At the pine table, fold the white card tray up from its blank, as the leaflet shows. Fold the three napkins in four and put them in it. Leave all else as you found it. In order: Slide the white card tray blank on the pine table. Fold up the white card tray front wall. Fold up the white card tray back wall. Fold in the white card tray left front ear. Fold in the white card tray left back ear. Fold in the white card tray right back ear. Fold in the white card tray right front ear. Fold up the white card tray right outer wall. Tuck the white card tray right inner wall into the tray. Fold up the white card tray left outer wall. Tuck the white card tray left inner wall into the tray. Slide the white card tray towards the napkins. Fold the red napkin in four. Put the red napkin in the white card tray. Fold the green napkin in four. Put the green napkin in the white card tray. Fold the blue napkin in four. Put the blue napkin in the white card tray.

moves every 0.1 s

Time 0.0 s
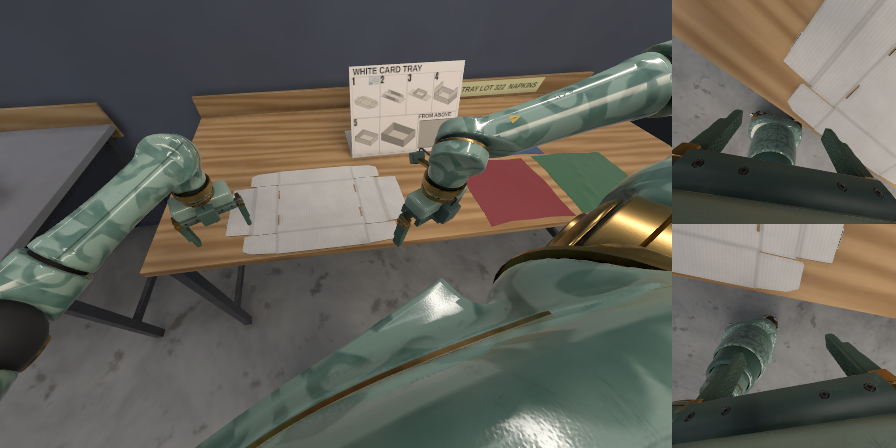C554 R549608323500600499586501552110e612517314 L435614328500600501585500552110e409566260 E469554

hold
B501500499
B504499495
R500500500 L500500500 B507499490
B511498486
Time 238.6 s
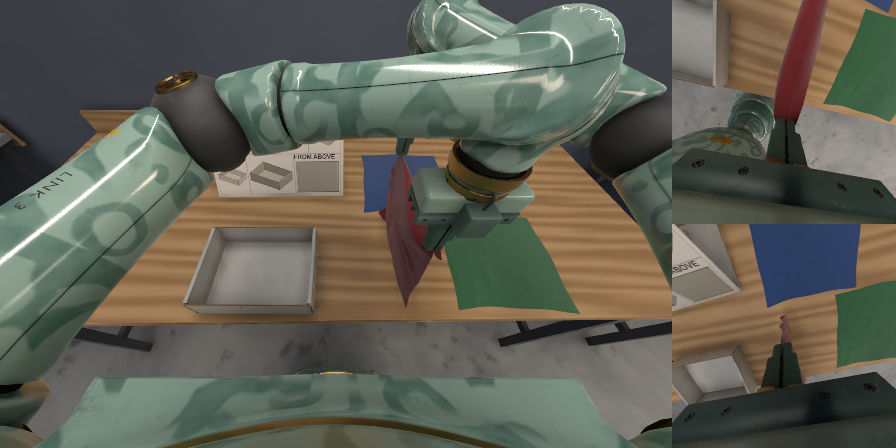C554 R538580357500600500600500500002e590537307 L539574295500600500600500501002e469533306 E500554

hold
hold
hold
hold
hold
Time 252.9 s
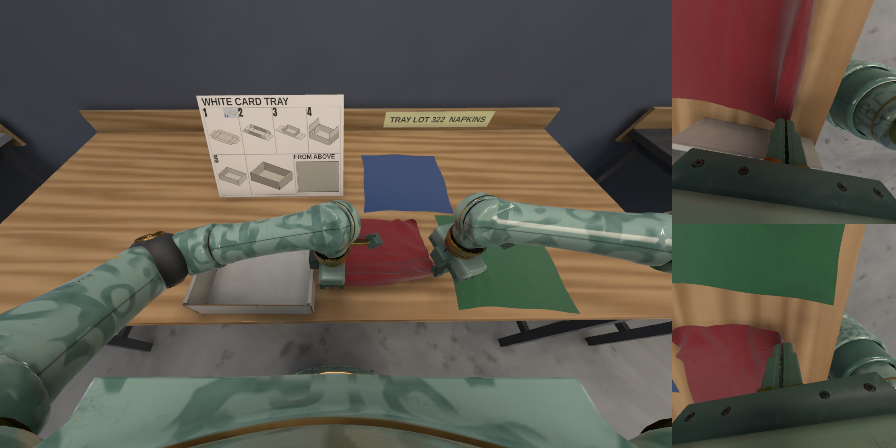C554 R564631308500600500530500404002e626555276 L501628304500600500500500400002e430585293 E500554

R500514489 L500516489
R500518498 L500519496
R500520505 L499521503
R500518506 L499520507
R500513504 L499514504e501510491
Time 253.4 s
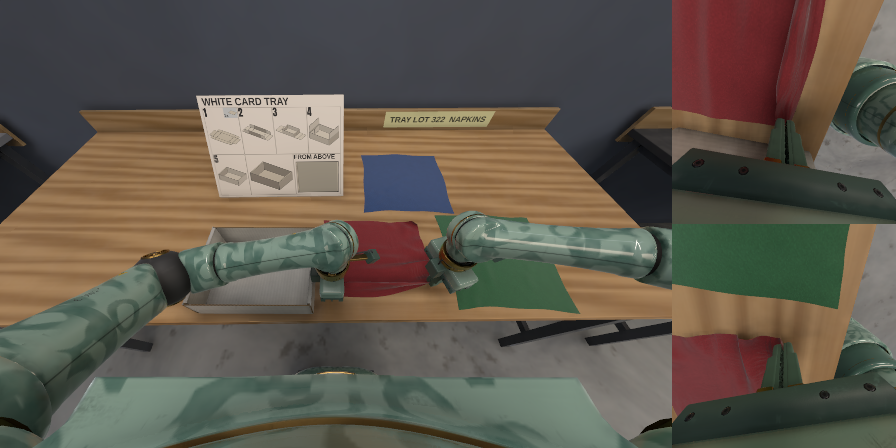C554 R564641306500600500530500404002e625559275 L501640301500600500500500400002e430591288 E500554

R500508501 L500508501
L500504500
R501501500
hold
hold
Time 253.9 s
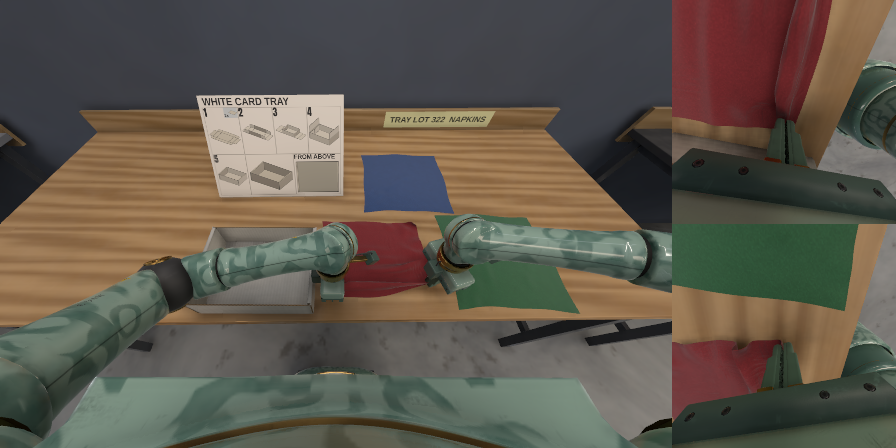C554 R564643306500600500530500404002e625560276 L501641302500600500500500400002e430593286 E500554

R500496499 L499499498
R500492496 L499497496
R500492491 L499497491
R500494487 L499497487
R501497485 L500498486
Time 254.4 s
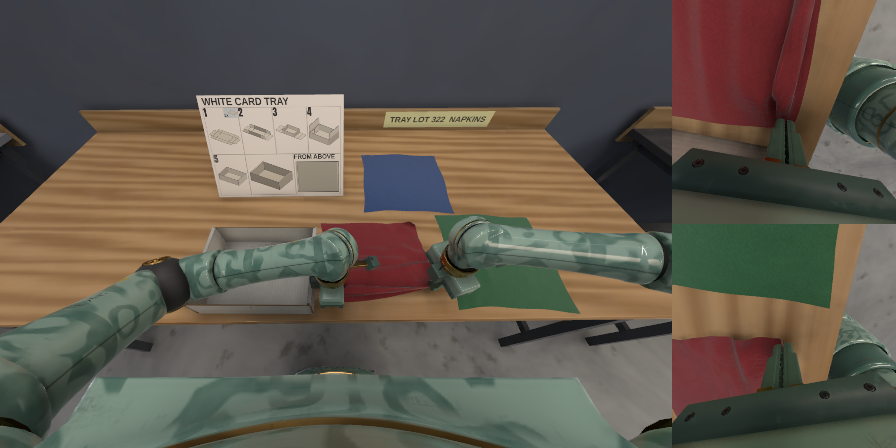C554 R564640302500600500530500404002e626559274 L501640297500600500500500400002e429593286 E500554

R500499485 L500500487
R500500487 L500500490
R500502489 L500500493
R500503495 L500501497
R500504502 L500501501
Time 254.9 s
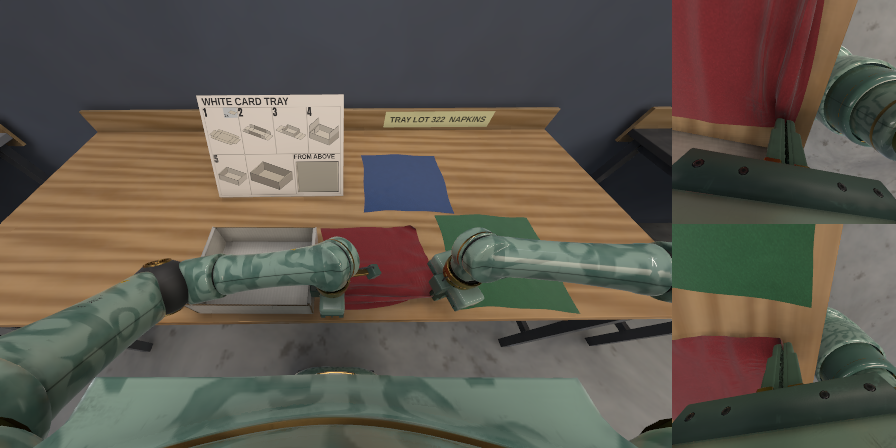C554 R564641297500600500530500404002e627559272 L501641294500600500500500400002e429593286 E500554

R500504505 L500501503
R500504506 L499502503
R500504506 L499502502
R500504505 L500502501
R500503502
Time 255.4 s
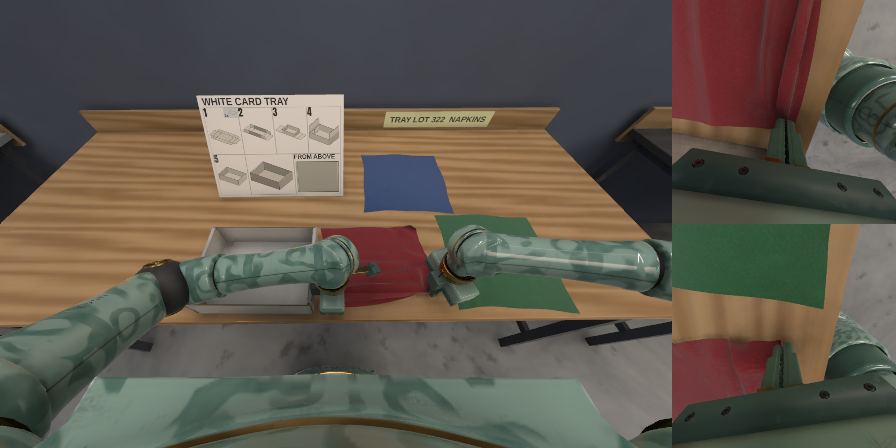C554 R564643300500600500530500404002e626561273 L501641295500600500500500400002e429594285 E500554

hold
R501501500
hold
R501501500500500500510 L499501500500500500510
R501499499500500500507 L499501499500500500507
R501497497500500500504 L500502498500500500506
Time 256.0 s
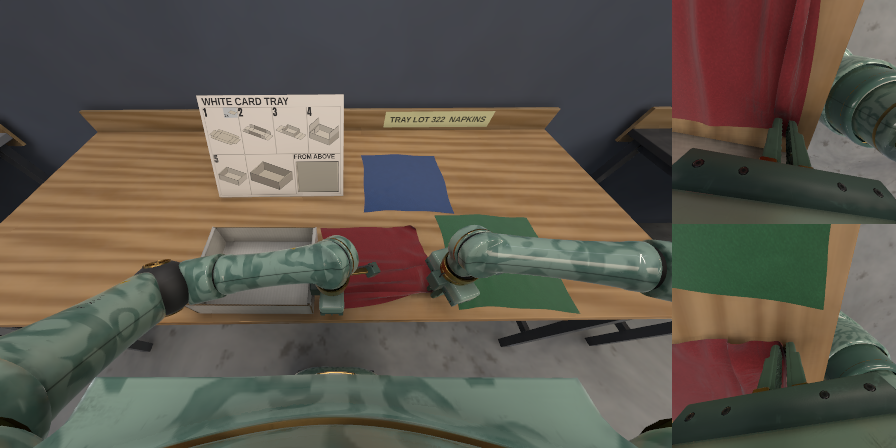C554 R564643300500600500530500405008e626560273 L501641295500600500500500400008e429594285 E500554

R501496496 L500502496
R501497495500500499510 L500501495500500500507
R502498495499500499500 L500501496
R502499495498500500510 L500501496500500500506
R501500494498500500500 L500501495
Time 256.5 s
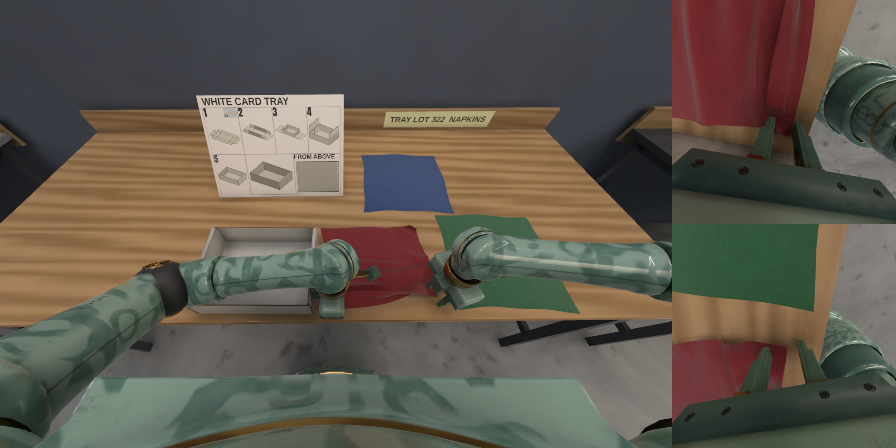C554 R565642297500600498530498405036e627560271 L501641293500600500500500400025e429594285 E500554

R501500494498500499508 L500501496500500500505
R501500495 L499501496
R501500496 L499501497
R501500497 L500501498
hold
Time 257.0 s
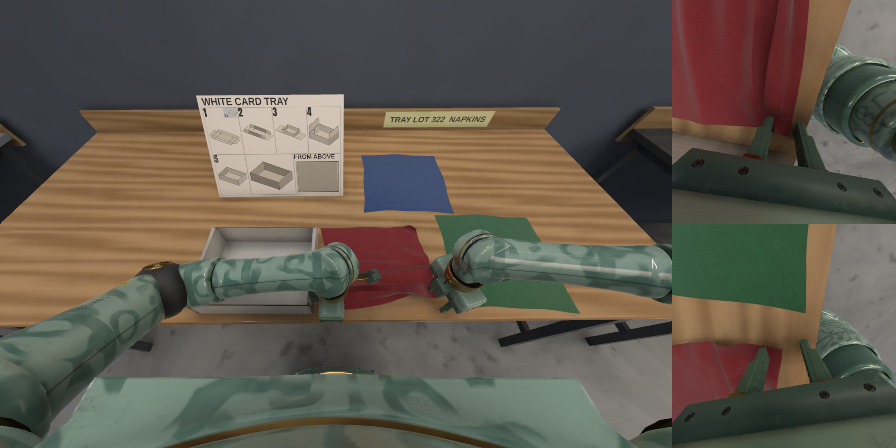C554 R566642295501600497530497405044e628560271 L501641292500600501500501400030e429594284 E500554

hold
R500500500
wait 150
R500490502501497500497 L503490499499500500496
R499482505503493501496 L507480499499499500500
R498483508502491501497 L510481501500495500496e511492510
R498488510501490500496 L511488501500490500500
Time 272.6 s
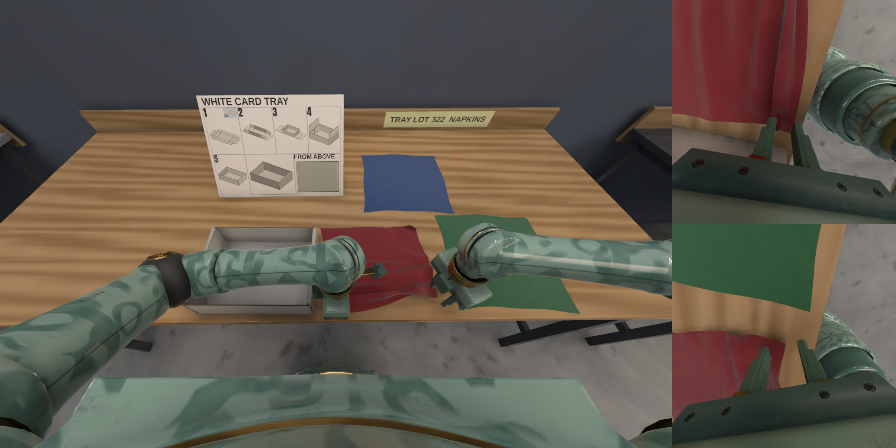C554 R565637297500600499538499408038e629557271 L504636291500600500504500400022e432591288 E500554

R498493513501489500497 L512494501500487500495
R497497514500489500496 L512498501500486500500
R497499514500489500500 L512500501500486500500
R497500515500488500497 L512500501500485500497
R496500515500488500500 L513500501500485500500
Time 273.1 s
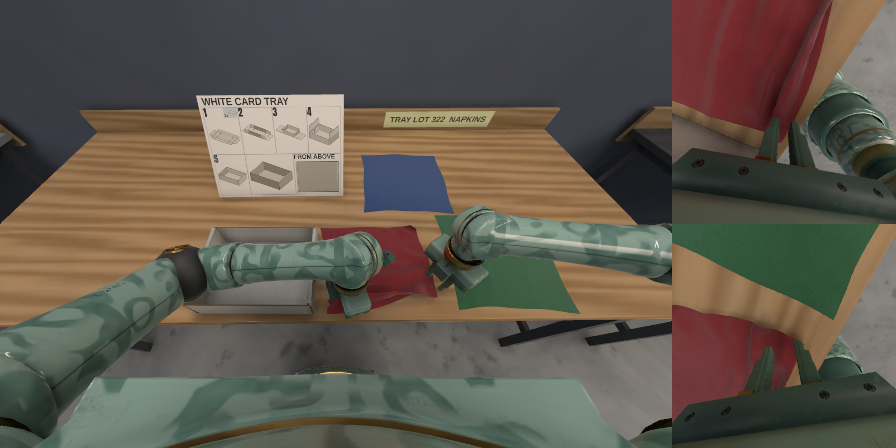C554 R564635305500600500557500418029e626557275 L510634292500600500530500405014e438590290 E500554

R496500516500488500496 L513500502500485500500
R496500517500488500500 L514499502500484500500e514501499
R496499517501488500497 L514499501501484500497
R496499517501487500500 L514500501501484500500
R496500517500487500496 L514500501500483500500
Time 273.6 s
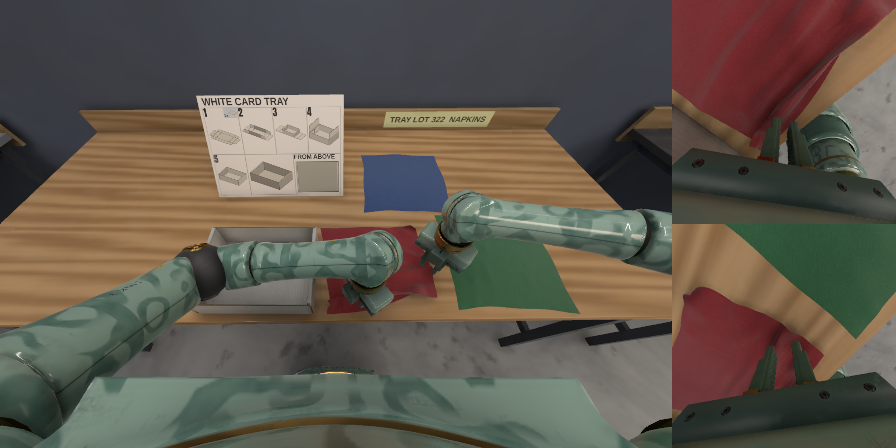C554 R561635314500600500575500434022e622558280 L518634293500600500558500418011e446589291 E500554

R496500517500487500500 L514500501500483500500
R496500517500487500497 L514500501500484500500
R496499517501487500500 L514500501500484499500
R497499517501487500497 L514500502500483499497
R496500517500487500500 L514500502501483500500
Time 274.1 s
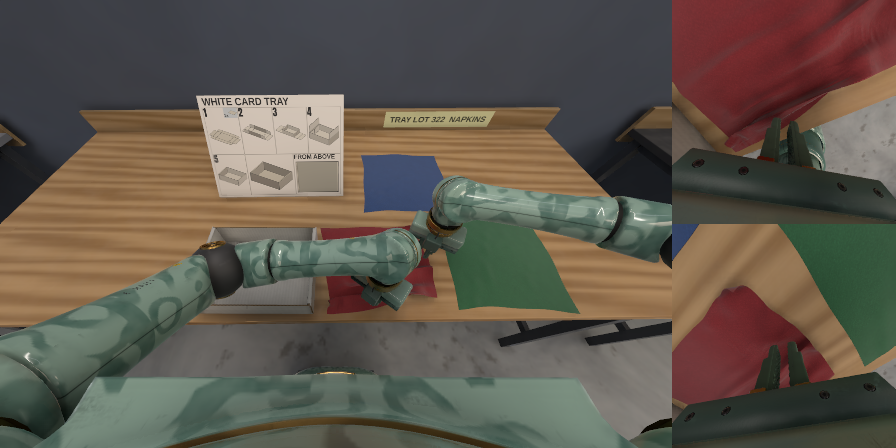C554 R560635323500600500588500453012e617558285 L525635294500600500579500439011e454588291 E500554

R496500517500487500497 L514500502501484500500e514500496
R496500516501487500500 L514500501500484500500e514501496
R497499516501488500500 L513499500500484500500e513499497
R497499515500489500500 L513499501500485500500
R496500515500489500497 L513500501500486500497
